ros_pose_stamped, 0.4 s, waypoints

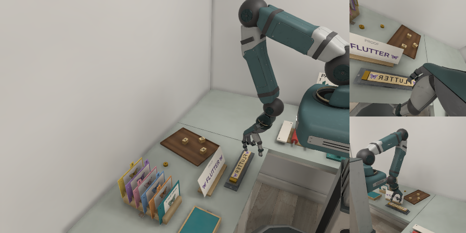R 296 -24 113, -25 26 -93, 82 -45 -35, 48, tips 15 4 124, 15 90 125, 6 44 74. Camera 146 840 847, 45 -71 -54, -86 -50 -6
pose: {position: {x: 0.2957, y: -0.0244, z: 0.1129}, orientation: {x: -0.852, y: -0.491, z: 0.043, w: 0.180}}
gripper: {position: 0.0478}
thumb: {thumb_x: 0.0152, thumb_y: 0.0039, thumb_z: 0.1241}
index: {index_x: 0.0150, index_y: 0.0897, index_z: 0.1250}
middle: {middle_x: 0.0060, middle_y: 0.0437, middle_z: 0.0742}

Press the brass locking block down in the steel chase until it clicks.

pose: {position: {x: 0.2770, y: -0.0641, z: 0.1227}, orientation: {x: -0.877, y: -0.399, z: 0.094, w: 0.249}}
gripper: {position: 0.0482}
thumb: {thumb_x: 0.0152, thumb_y: 0.0041, thumb_z: 0.1241}
index: {index_x: 0.0153, index_y: 0.0903, index_z: 0.1250}
middle: {middle_x: 0.0057, middle_y: 0.0432, middle_z: 0.0736}
